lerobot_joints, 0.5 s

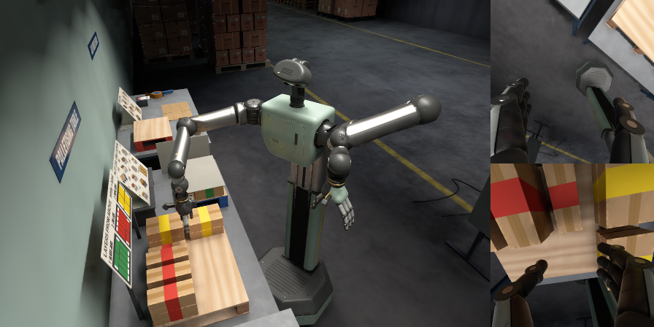R joints 85 38 -100 84 -76 -2 -98, 574 -248 310, 0 0 -100, -60 -80 0, 78, tips 0 -49 145, 23 47 147, 0 47 147, -23 47 147. L joints 3 127 9 141 -66 31 -120, 332 354 551, 0 0 -100, 0 -100 0, 126, tips 0 76 145, 23 -74 147, 0 -74 147, -23 -74 147. Torso joints 864. Base. Camera 1182 710 1364, -61 -57 -55, -66 75 -3
{"right_j1.pos": 85.2, "right_j2.pos": 38.3, "right_j3.pos": -99.9, "right_j4.pos": 83.7, "right_j5.pos": -76.5, "right_j6.pos": -2.3, "right_j7.pos": -97.6, "right_grip.pos": 62, "right_thumb_x.pos": 0.0, "right_thumb_y.pos": -48.7, "right_thumb_z.pos": 145.0, "right_index_x.pos": 23.0, "right_index_y.pos": 47.0, "right_index_z.pos": 146.7, "right_middle_x.pos": 0.0, "right_middle_y.pos": 46.9, "right_middle_z.pos": 146.7, "right_ring_x.pos": -23.0, "right_ring_y.pos": 47.1, "right_ring_z.pos": 146.6, "left_j1.pos": 3.4, "left_j2.pos": 127.0, "left_j3.pos": 9.0, "left_j4.pos": 140.7, "left_j5.pos": -65.8, "left_j6.pos": 31.4, "left_j7.pos": -120.4, "left_grip.pos": 100, "left_thumb_x.pos": 0.0, "left_thumb_y.pos": 75.7, "left_thumb_z.pos": 144.9, "left_index_x.pos": 23.0, "left_index_y.pos": -74.1, "left_index_z.pos": 146.5, "left_middle_x.pos": 0.0, "left_middle_y.pos": -74.1, "left_middle_z.pos": 146.5, "left_ring_x.pos": -23.0, "left_ring_y.pos": -74.1, "left_ring_z.pos": 146.5, "t1.pos": 863.6, "forward.pos": 0.0, "left.pos": 0.0, "turn_left.pos": 0.0}

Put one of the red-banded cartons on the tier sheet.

{"right_j1.pos": 85.2, "right_j2.pos": 38.5, "right_j3.pos": -99.9, "right_j4.pos": 84.2, "right_j5.pos": -76.5, "right_j6.pos": -2.4, "right_j7.pos": -97.3, "right_grip.pos": 63, "right_thumb_x.pos": 0.0, "right_thumb_y.pos": -49.5, "right_thumb_z.pos": 144.9, "right_index_x.pos": 23.0, "right_index_y.pos": 47.3, "right_index_z.pos": 146.7, "right_middle_x.pos": 0.0, "right_middle_y.pos": 46.8, "right_middle_z.pos": 146.7, "right_ring_x.pos": -23.0, "right_ring_y.pos": 46.8, "right_ring_z.pos": 146.6, "left_j1.pos": 4.0, "left_j2.pos": 126.8, "left_j3.pos": 8.8, "left_j4.pos": 141.1, "left_j5.pos": -65.9, "left_j6.pos": 31.5, "left_j7.pos": -120.4, "left_grip.pos": 100, "left_thumb_x.pos": 0.0, "left_thumb_y.pos": 75.7, "left_thumb_z.pos": 144.9, "left_index_x.pos": 23.0, "left_index_y.pos": -74.1, "left_index_z.pos": 146.5, "left_middle_x.pos": 0.0, "left_middle_y.pos": -74.1, "left_middle_z.pos": 146.5, "left_ring_x.pos": -23.0, "left_ring_y.pos": -74.1, "left_ring_z.pos": 146.5, "t1.pos": 863.6, "forward.pos": 96.5, "left.pos": -32.9, "turn_left.pos": 4.0}
